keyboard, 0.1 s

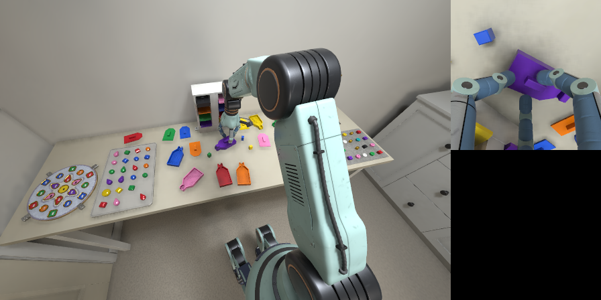R 19 568 523, -4 100 -5, -81 -6 -59, 32, tips 0 -24 146, 21 12 146, -21 12 146. Base. Camera 612, 0 79 61, 100 0 0

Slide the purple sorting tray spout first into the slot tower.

> d3 r1 w2 k1 j2
